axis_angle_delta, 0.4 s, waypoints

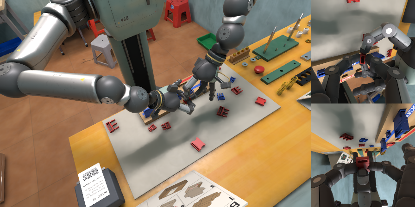R 533 -6 129, 0 80 -60, -100 0 0, 17, tips 0 -18 128, 23 78 145, 0 16 130, -23 84 143. L 535 -3 145, 0 -57 -82, -2 -82 57, 5, tips 0 12 145, 23 -101 130, 0 -11 147, -23 -102 130. Base. Camera 841 -244 646, -56 20 -80, 48 87 -12

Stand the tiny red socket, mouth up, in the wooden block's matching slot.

right position: 0.1 -1.1 0.9; gripper: 2.0; thumb: 0.0 -0.2 0.0; index: 0.0 0.0 0.0; middle: 0.0 0.2 0.0; ring: 0.0 -0.1 0.0
left position: -0.4 0.5 -0.1; rotation: 0.26 0.53 0.81 0.6; gripper: 0.0; thumb: 0.0 -3.1 -1.9; index: 0.0 1.0 0.8; middle: 0.0 4.5 -3.4; ring: 0.0 1.1 0.9
base: 0.0 0.0 0.0
